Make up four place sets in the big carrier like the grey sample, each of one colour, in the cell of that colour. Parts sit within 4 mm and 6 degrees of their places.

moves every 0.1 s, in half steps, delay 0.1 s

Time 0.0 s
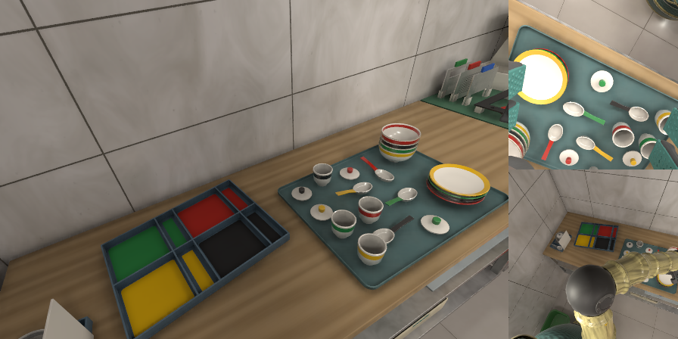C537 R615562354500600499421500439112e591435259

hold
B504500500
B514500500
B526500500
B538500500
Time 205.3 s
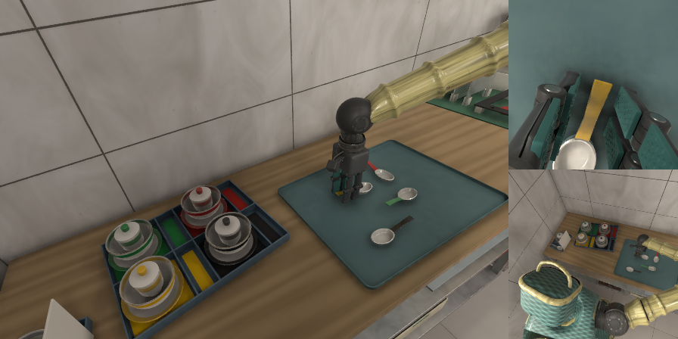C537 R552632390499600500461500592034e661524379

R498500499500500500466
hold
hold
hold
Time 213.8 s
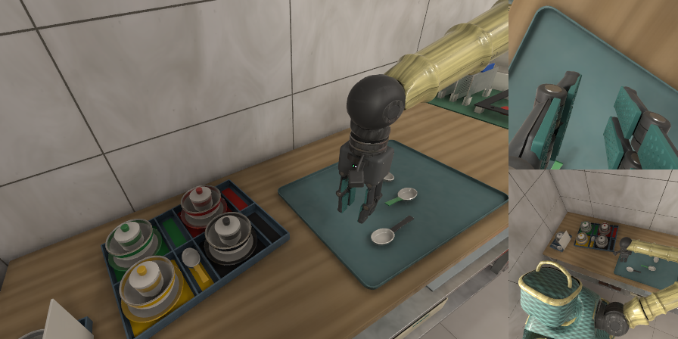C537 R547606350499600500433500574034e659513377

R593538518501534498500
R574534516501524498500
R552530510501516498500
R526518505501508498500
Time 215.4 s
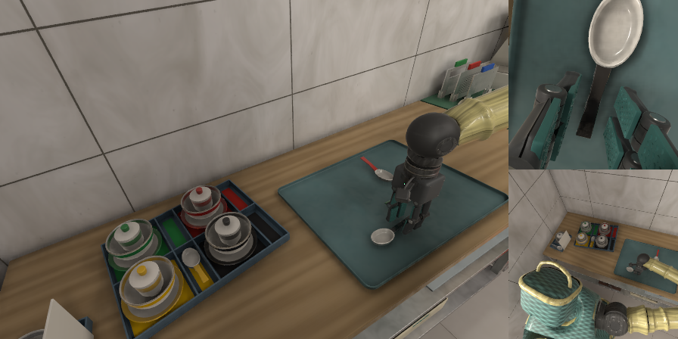C537 R578630358500600500456500590034e693536363

R498502499500498500500
hold
R500500500500500500466
R500500500
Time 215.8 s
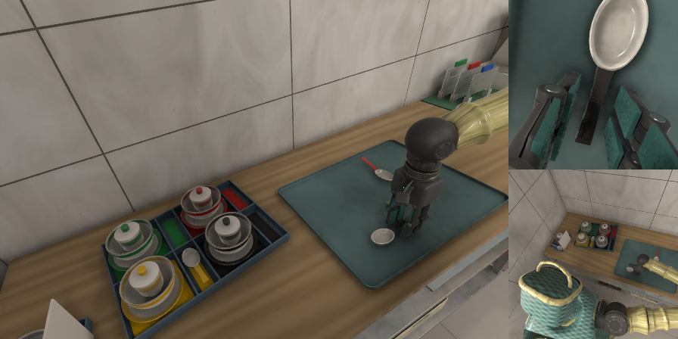C537 R578632358500600500455500589034e692536363

hold
hold
hold
hold
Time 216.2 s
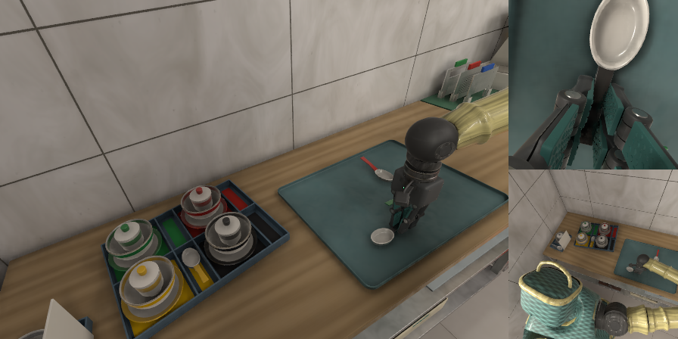C537 R578632359500600500455500589012e692536363

R499496497
R499482497
R498464499
R500454500
R500456500
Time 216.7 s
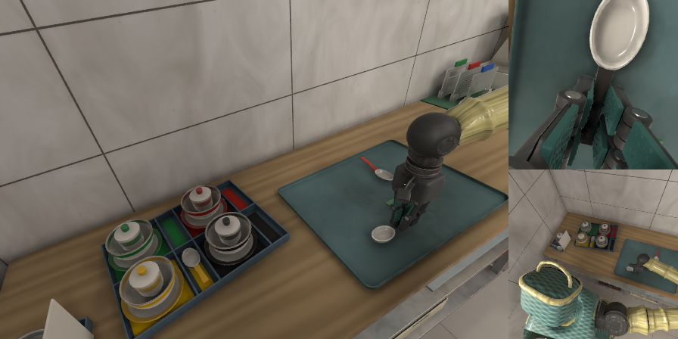C537 R578626359500600500455500589012e694535361

R498472499
hold
hold
hold
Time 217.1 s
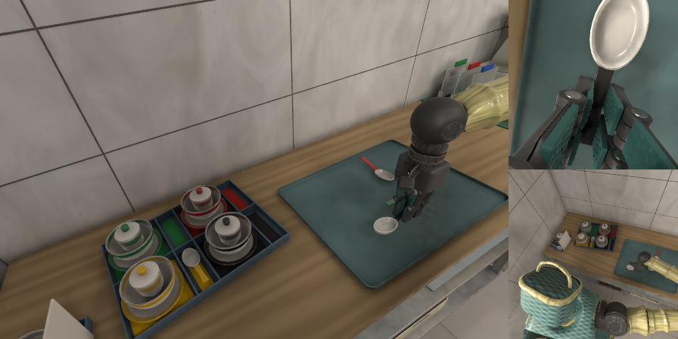C537 R578622358500600500455500589012e695535361

R480482500500506500500e481490513
R456468500500514500500
R434468501500524500500
R419472501500532500500
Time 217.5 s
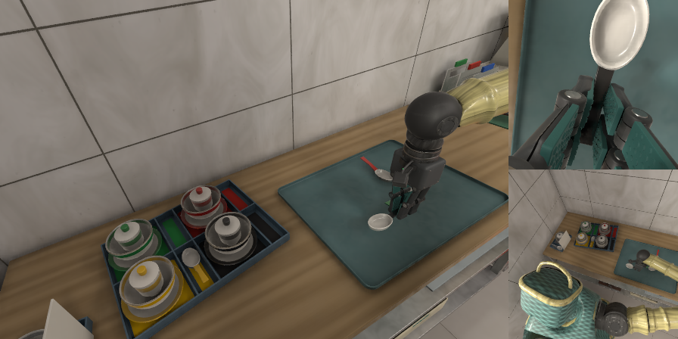C537 R574618359500600500460500592012e690532364

R417478500500536500500
R420486502499536502500
R427490502499536502500
R431494502499538502500
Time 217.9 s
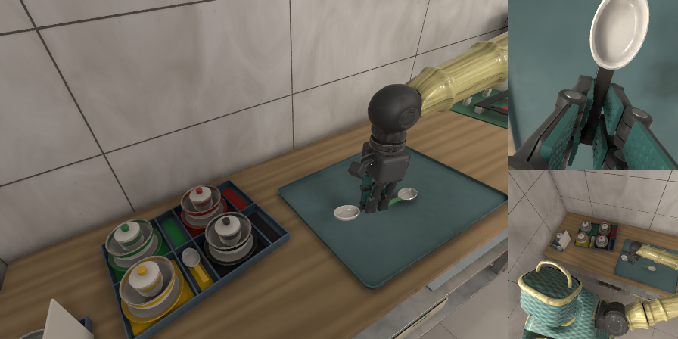C537 R554613359501600500489500599012e665517376

R434496501501538503500
R436498500502536501500
R441500500500536500500
R440500502499538502500e439492514
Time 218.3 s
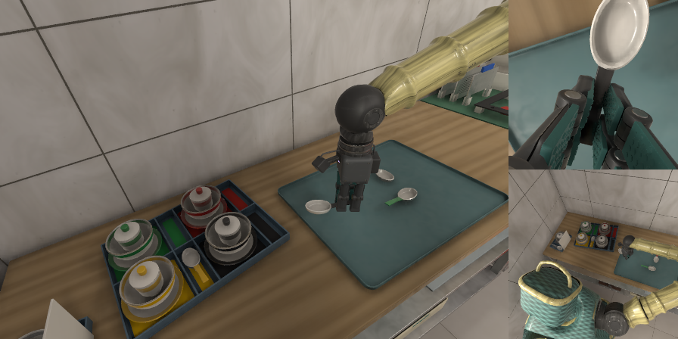C537 R542613360501600500514500599012e652512380

R437500503501538503500e437496513
R438502501499536502500
R436504500500536500500
R432508500502538501500
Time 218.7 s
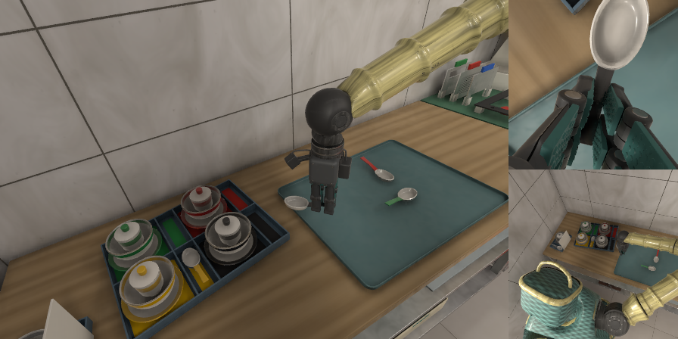C537 R528613360500600499542501591012e637510383

R428510500501538503500
R425512501499536502500
R422520502500536500500
R420526502502534501500
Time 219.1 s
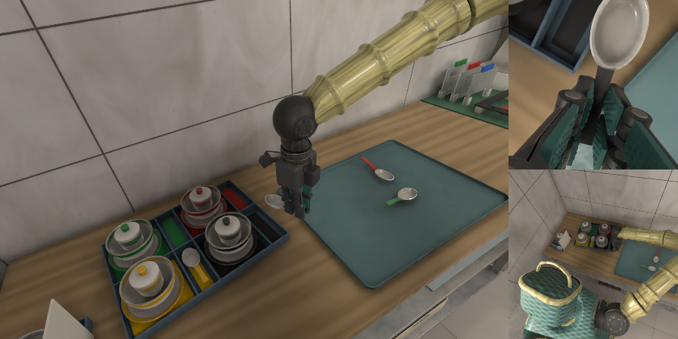C537 R510616361500600499569500573012e614509385

R434528501501526503500
R454528499501518503500
R478516501
hold
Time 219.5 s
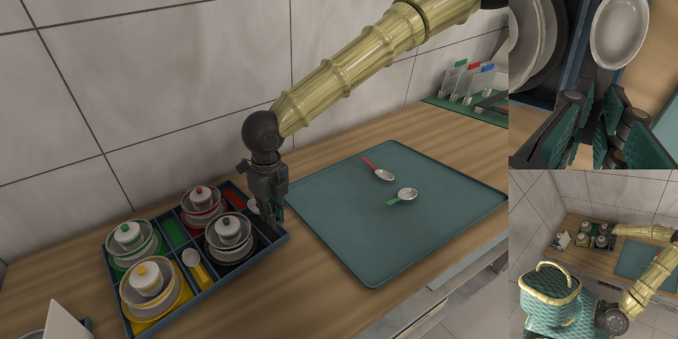C537 R498622361500600500580500560012e603510385

hold
R501500498500500500500
hold
hold
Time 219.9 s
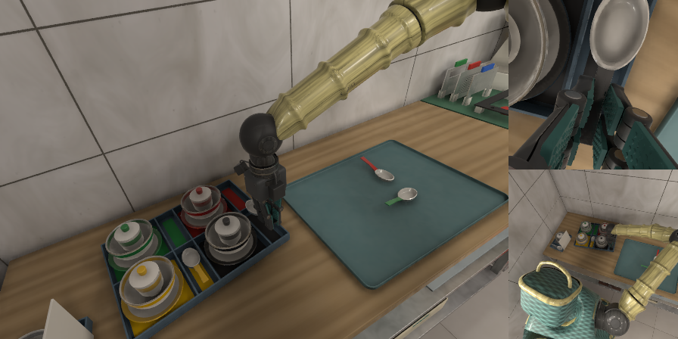C537 R497622361499600500581500559012e602511386

R502510496
R502524495
R502528496e498520505
R501526498
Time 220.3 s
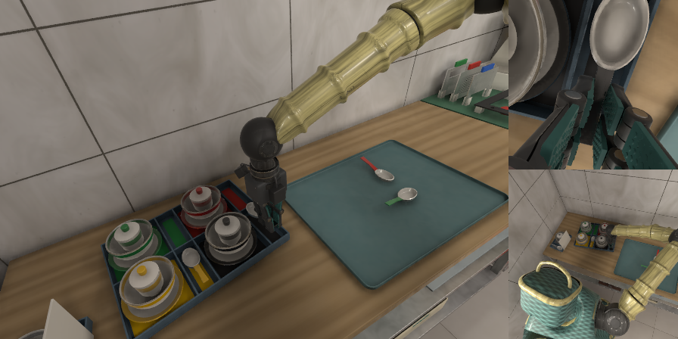C537 R497626361500600500581500559012e601513386

R501522498
R498518499
R498512499
R500508500
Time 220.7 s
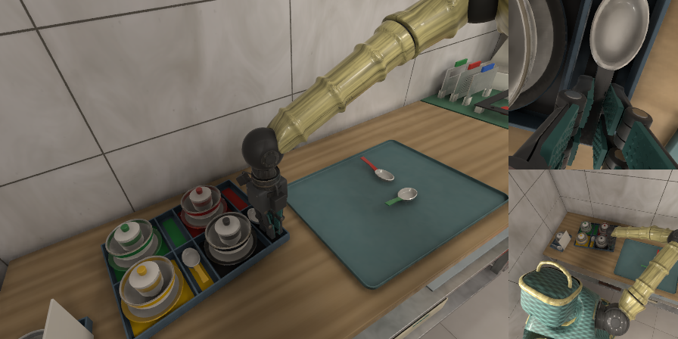C537 R497630361500600500581501559012e600516387

hold
R501502498500500500510
R499500497500500500507
hold
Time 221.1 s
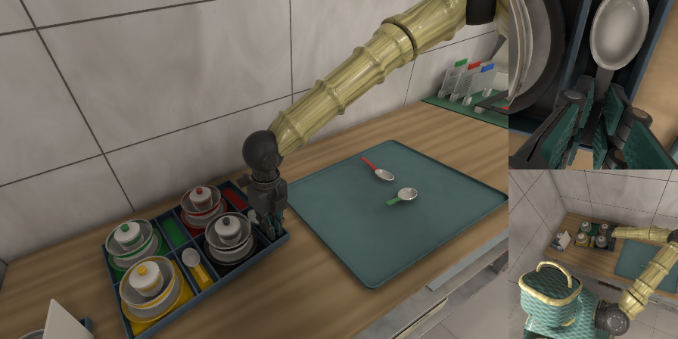C537 R497632361500600500581500559016e599516387

R500500500
hold
hold
hold
R500476500
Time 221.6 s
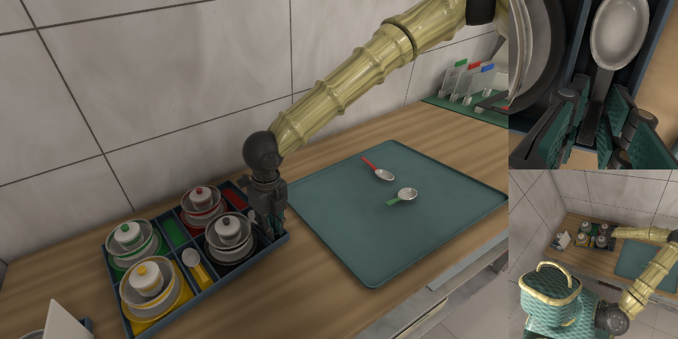C537 R497632361500600500581501559019e600516387

R506454501500498500500
R532446506500488500500
R563450511498476499500
R579458515500468500500
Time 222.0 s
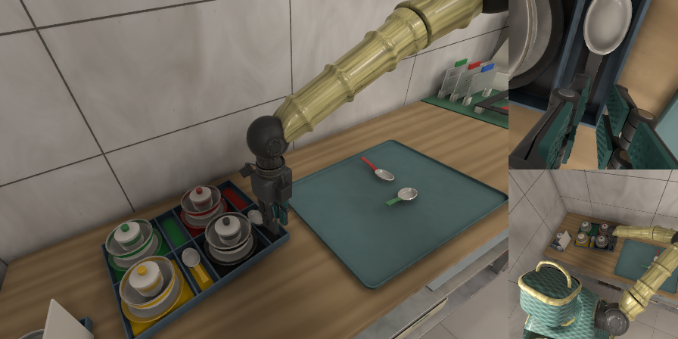C537 R502622362500600500577501564019e605512386

R581470519500464500500
R576480517501462498500
R572484515501462498515e584510494
R569488513499462497500
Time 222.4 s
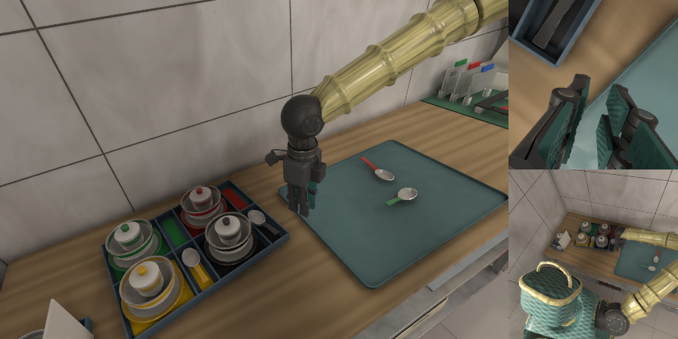C537 R520616365499600500556500583019e626510385

R564490513498462499500
R560492514501462498500
R559494511501462498500
R559496511501462498500
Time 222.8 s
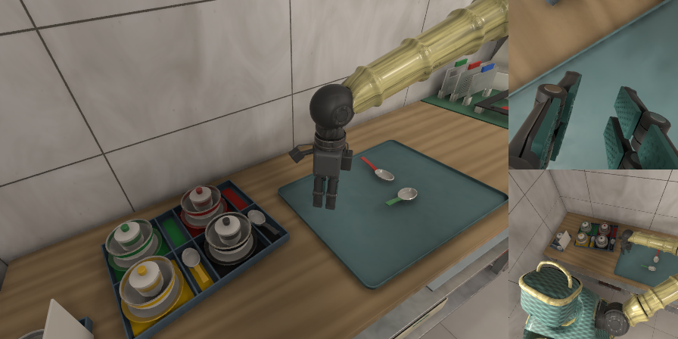C537 R534614368500600500529500596034e643512382

R560496512500462500500
R560498514500464500500
R560498514501464498500
R562500513501462498500
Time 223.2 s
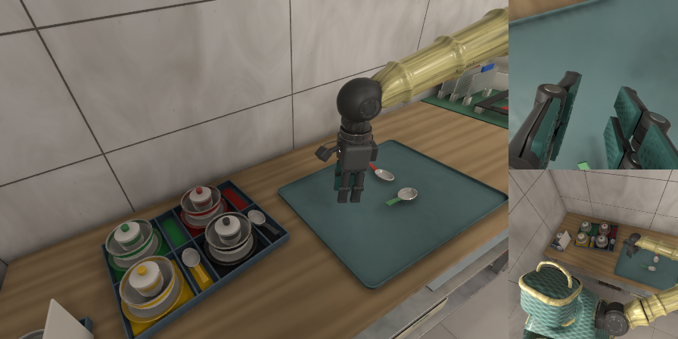C537 R548614371499600500501500600034e659516378

R565502512501462498500e576534473
R571504512501462498500
R574508516500462500500
R578514517500464500500
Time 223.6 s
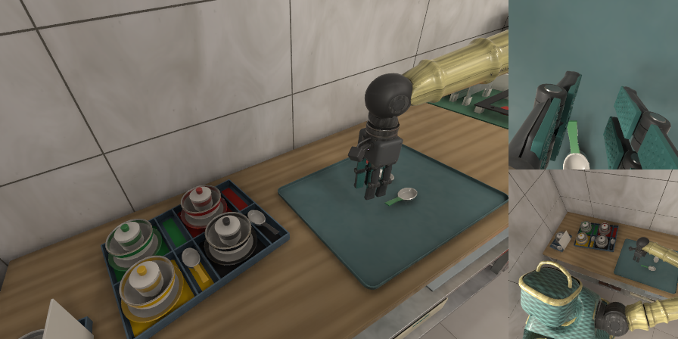C537 R563614374499600500471500596034e676523372

R579520516501466498500
R567526512499474497500
R546526510501482498500
R523516504501490498500
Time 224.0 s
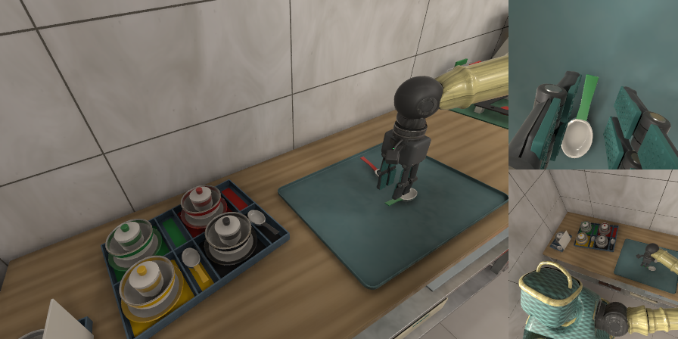C537 R578619377499600499450500587034e694534362

hold
R498500499
hold
R500502500
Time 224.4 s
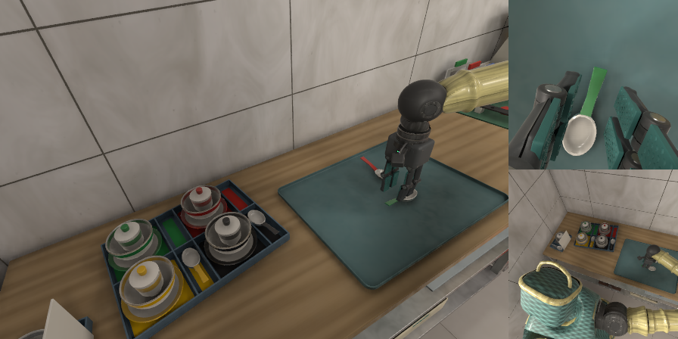C537 R580621378500600500447500585034e696536360

R501516498500498500500
R499532497
R498540499501498498500
R500538500
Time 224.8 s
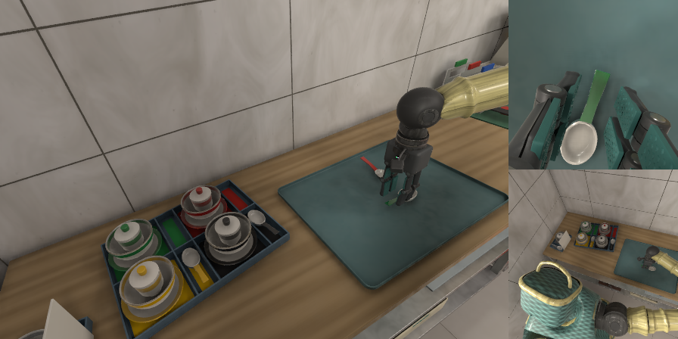C537 R580626377500600500447500585034e695536360

R500530500
R498520499
R498510499
hold
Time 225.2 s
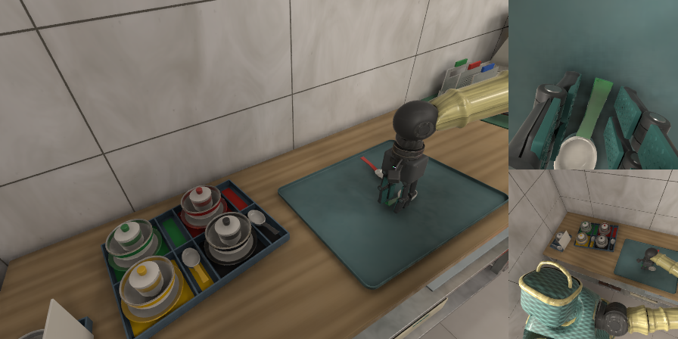C537 R580632377501600500446500584034e693536362

hold
R501498498499500502466
hold
hold
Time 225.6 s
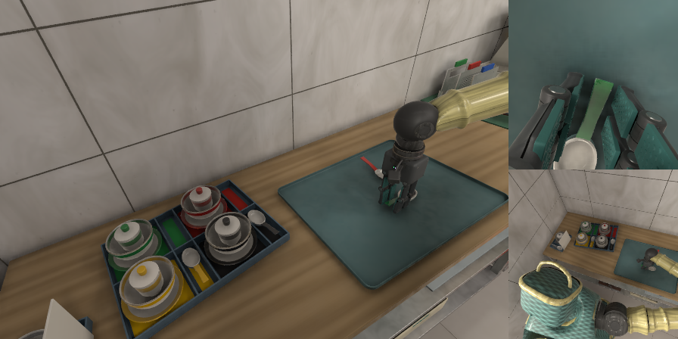C537 R580632377500600500446500584020e693536362

hold
R498496499
R498482499
R500466500
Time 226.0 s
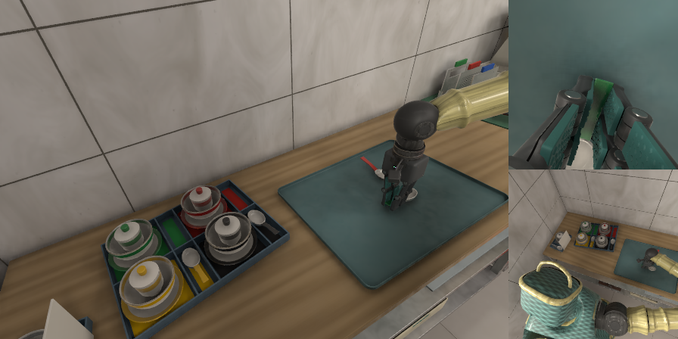C537 R580631377500600500446500584012e693536362

R500454500
R499454497
R499472497501500498500
R498490499
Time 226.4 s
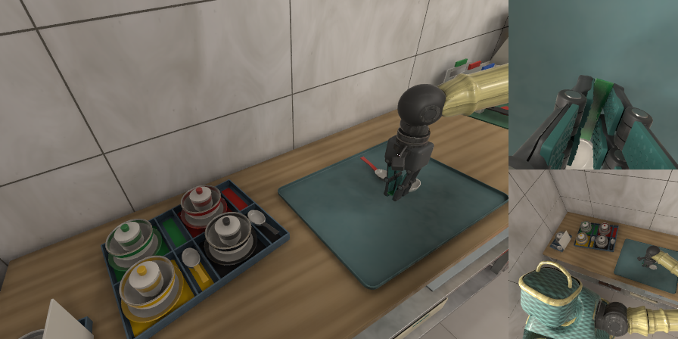C537 R580622377500600500446500584012e696536360

hold
hold
R482482496
R461464494
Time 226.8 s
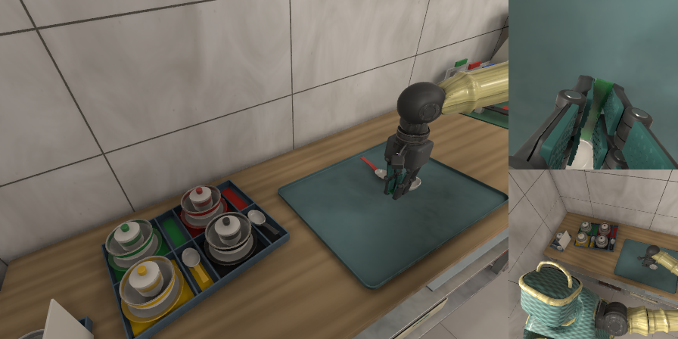C537 R580621377500600500446500584012e695536360

R434456490e446460537
R415454488500496500500e422448546
R405458488500486500500
R400462488499478502500
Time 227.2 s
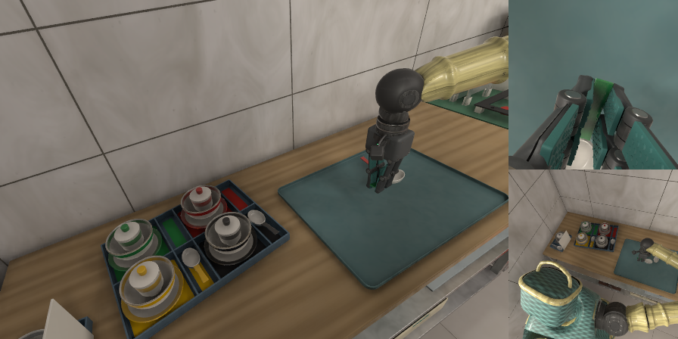C537 R565612376501600500444500583012e683526368

R399466485499472502500
R398468487501468503500
R398472487500466500500
R399474485500466500500
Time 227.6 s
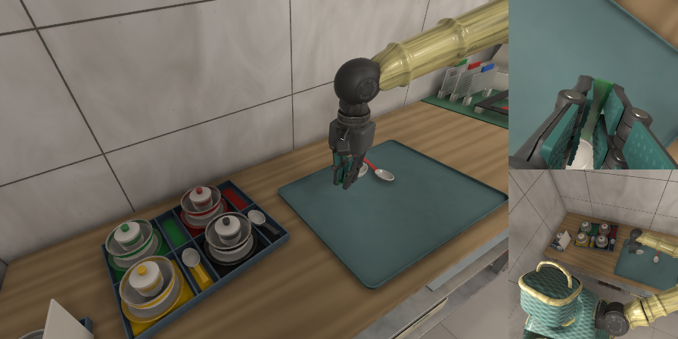C537 R542605373500600500427500568012e660513377

R401476486501464503500e401476519
R405478488501464503500e409484516
R411482489499464502500
R413484489499464502500
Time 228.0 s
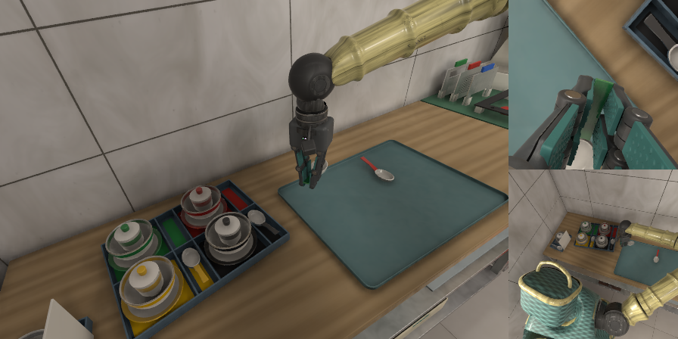C537 R521600371501600500411500546012e637507382

R414488488499464502500
R415488488502464501500
R417490489502464501500
R417492489499464502500
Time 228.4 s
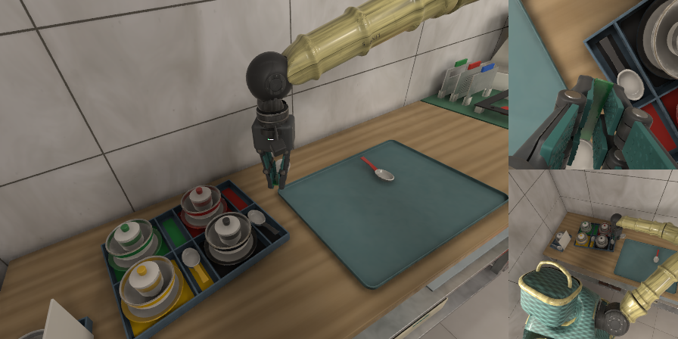C537 R502597368501600500402501520012e617504384

R417494489499464502500
R415496488502464501500
R411498488502464501500
R407500487501464503500
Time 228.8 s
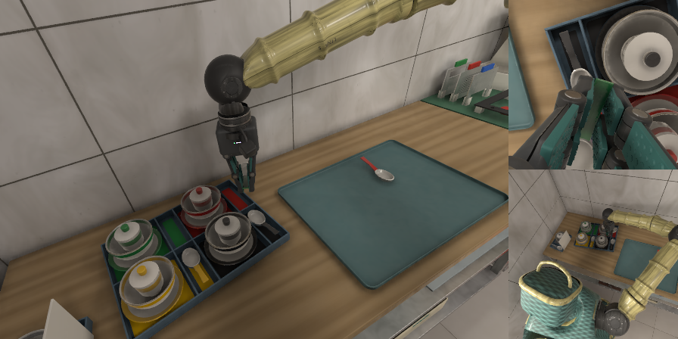C537 R483596366501600500400501492012e599505383

R405506488501464503500
R402512489502464501500
R401520486502466501500
R401528486501468503500
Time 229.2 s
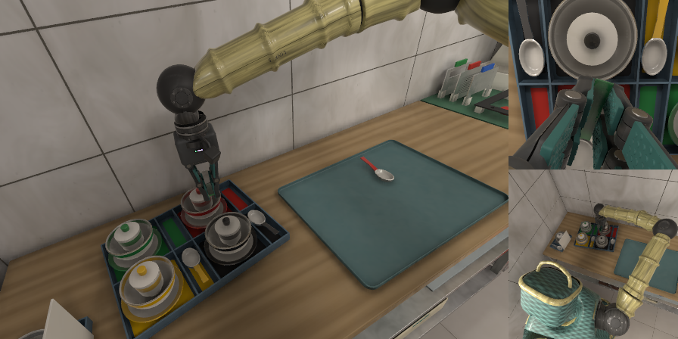C537 R461598364501600500407500464012e578508381

R405540488501470503500
R413552489501472503500
R429570492501480503500
R448580494502488501500
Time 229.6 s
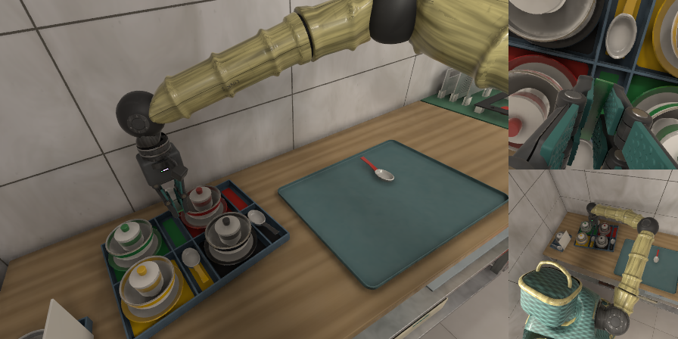C537 R441608361500600499417500445012e558517376

R470572498502494501500
R489556500
R499530502501500503500
R502508501
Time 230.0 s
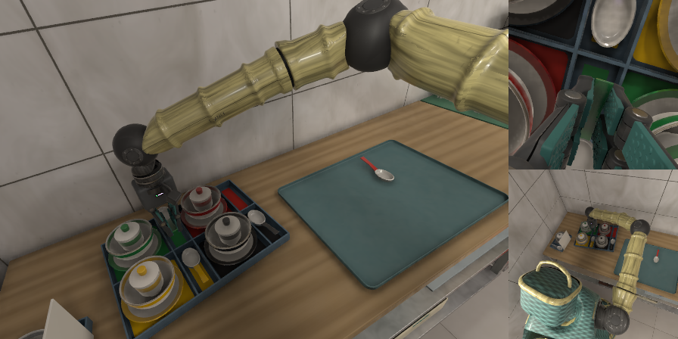C537 R435622361500600500419500441012e549527373

hold
hold
R499514502
R500526504
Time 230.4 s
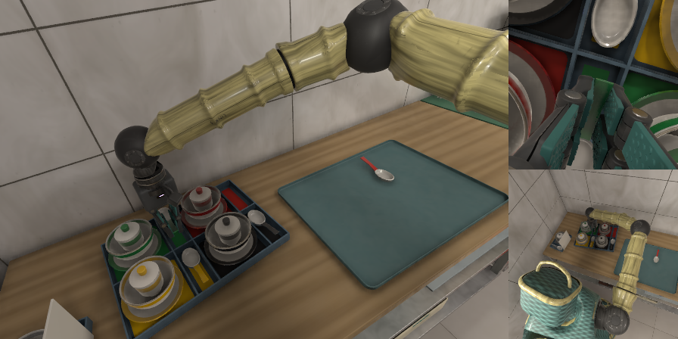C537 R435622361499600500419500441012e549528373

R500530504
R499526502
R500522500
R500518500
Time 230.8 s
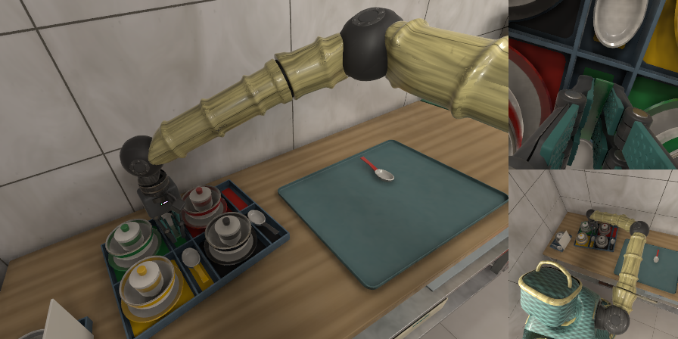C537 R435629361500600500419500441012e548531373

R500512500
R501508498
R501504498
R501502498500498500510
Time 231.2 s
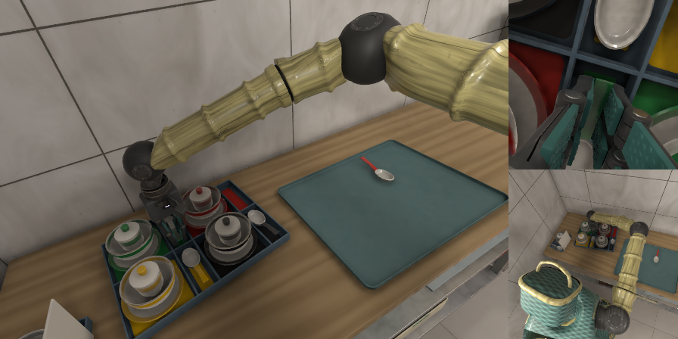C537 R435631361500600500419500441012e548533373

R500500500500500500507
hold
R500500500500500500500
hold
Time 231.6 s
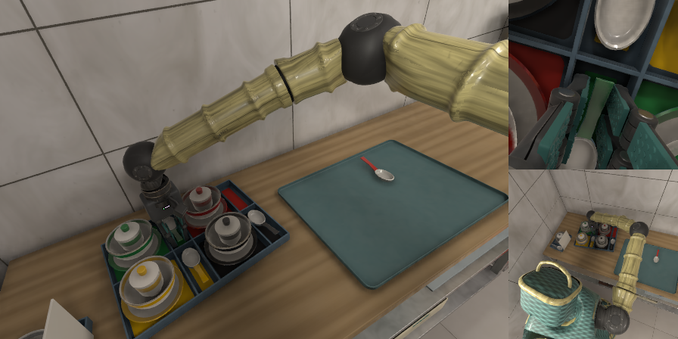C537 R435632361500600500419500441019e548533373

hold
R499478497
R501454498
R514428504
R530416511
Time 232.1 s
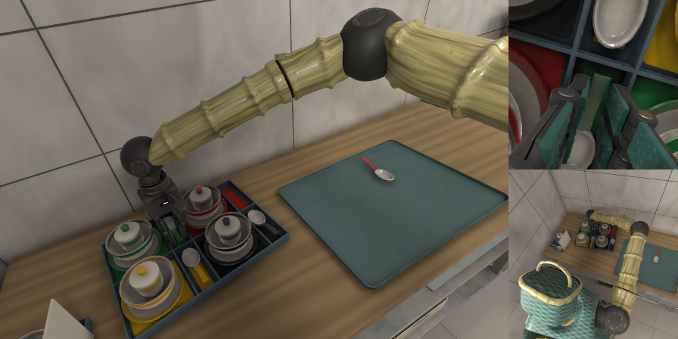C537 R435627361499600500419500441019e548531373

R553422519
R574434526
R585446531
R592458535499502497500
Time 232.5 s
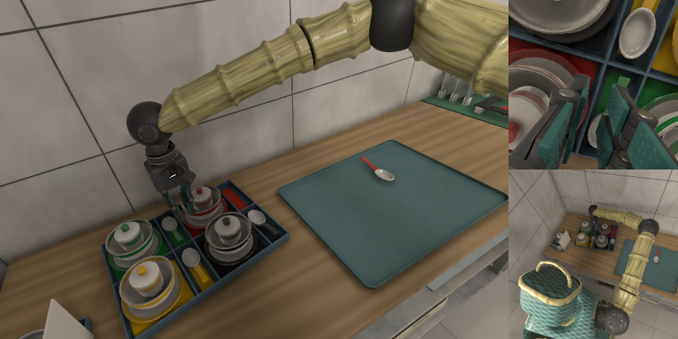C537 R446610365499600501419500441019e561520378

R596470536
R597478537499502497515
R600484536498504499500
R600486536
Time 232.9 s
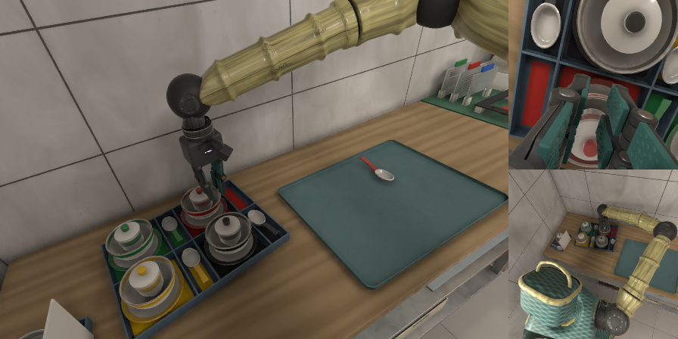C537 R467603373500600500418500442019e583514383

R602492537499502497500
R602494537499504497500
R599496538
R601500539501502498500
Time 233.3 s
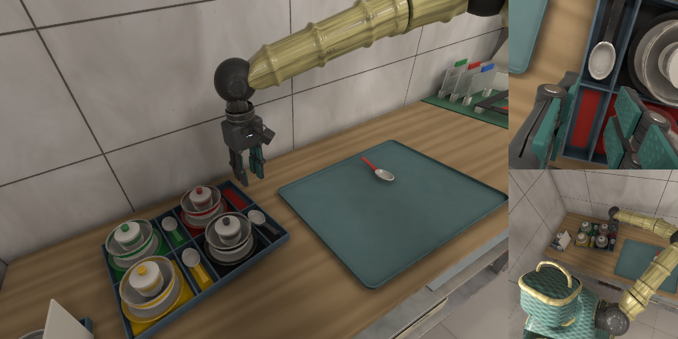C537 R489600381499600500417499444034e606513386

R602502537501504498500
R600502536e603516496
R600506536499504497500e600520492
R599508538e597520489
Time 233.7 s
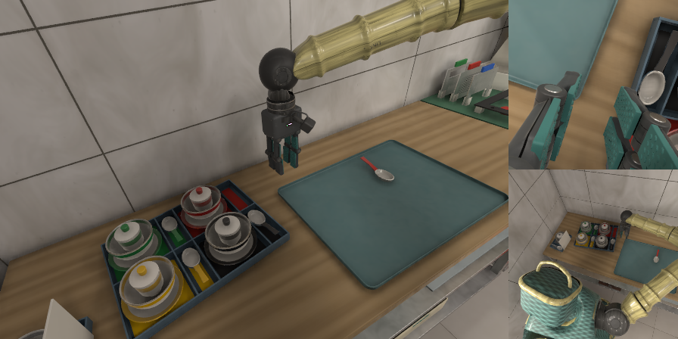C537 R512600389499600500416499446034e629515386

R600508536501504498500
R598508535
R598510535500502500500
R598514535498504499500
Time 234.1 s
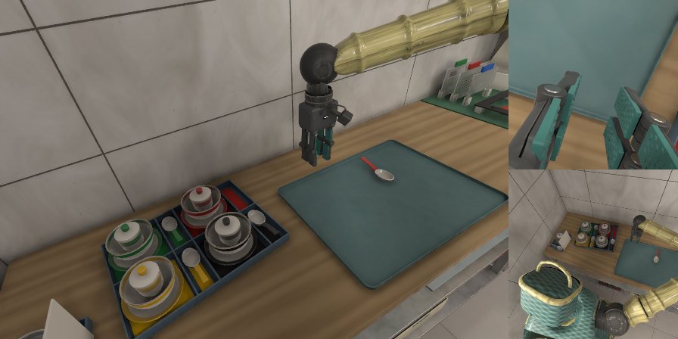C537 R534602397500600500414500448034e651519382

R599514538
R597516537501502498500
R596520534501502498500
R596522534501502498500
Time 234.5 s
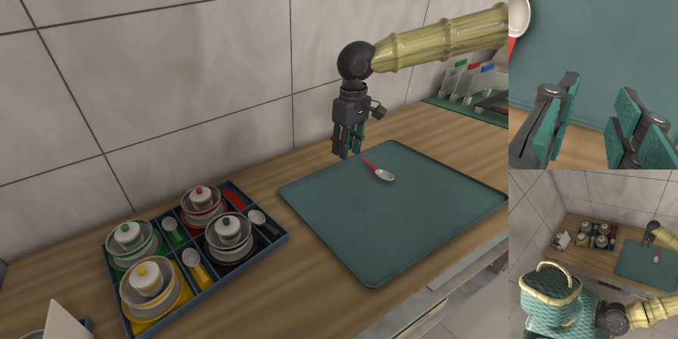C537 R556606405499600500413499450034e670525375

R595526534e571542464
R587530530
R566534523
R542532514
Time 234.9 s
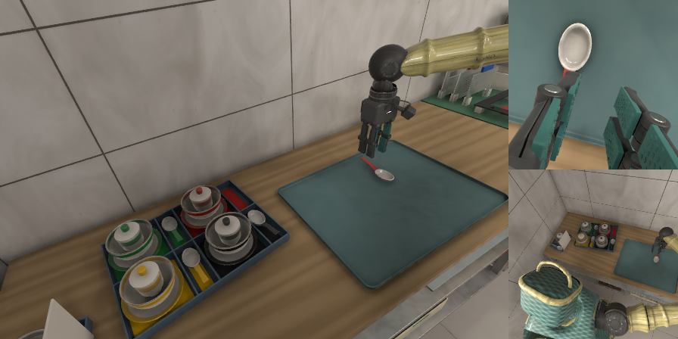C537 R577612413500600500413499451034e686534367

R518518508
hold
hold
R499498497
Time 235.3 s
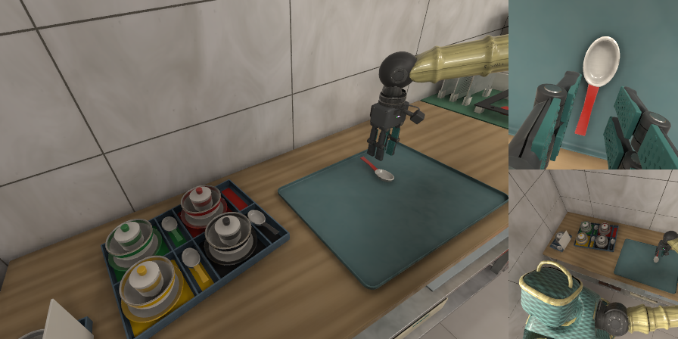C537 R583616415500600500413500451034e690536365

hold
hold
R489506515
R479516528
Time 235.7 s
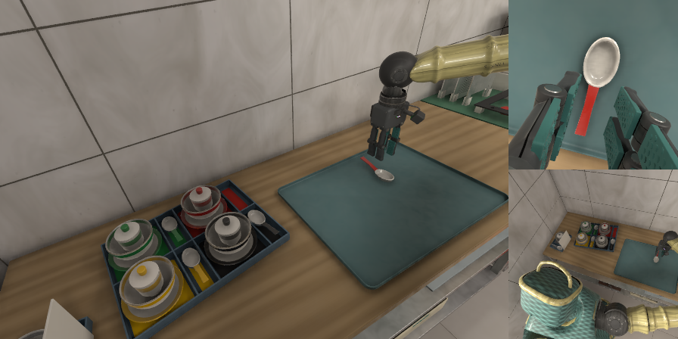C537 R583616415500600500413500451034e689535366

R477532531
R482546529
R492550518
R495544506
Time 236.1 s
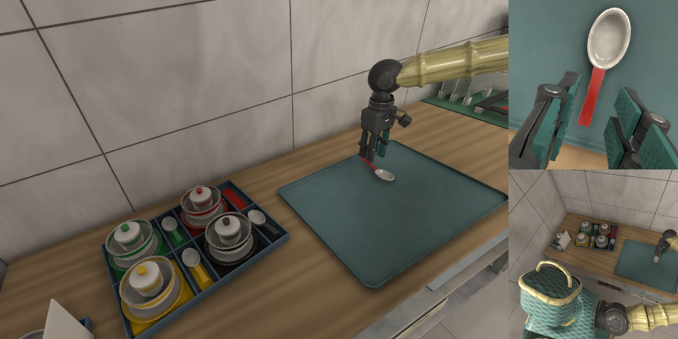C537 R579623421500600499413500451034e683535370

R498534499
R499524497
R499512497
hold
